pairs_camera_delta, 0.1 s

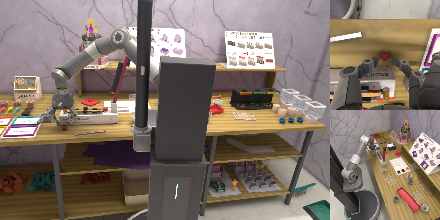R -576 67 1473, -11 91 39, -98 -4 -19, 36, tips 0 -31 175, 30 122 159, 0 28 178, -30 122 159. Base. Camera 739, 7 -91 -40

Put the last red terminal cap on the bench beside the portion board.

position x=+25 y=-30 z=+4 rotation rx=-0.2 ry=+9.9 rz=+2.2 grip=+1 thumb thumb_x=+0 thumb_y=+0 thumb_z=+0 index index_x=+0 index_y=+2 index_z=-2 middle middle_x=+0 middle_y=+1 middle_z=+0 ring ring_x=+0 ring_y=+2 ring_z=-2 | base forward=+0 left=+0 turn_left=+0.0
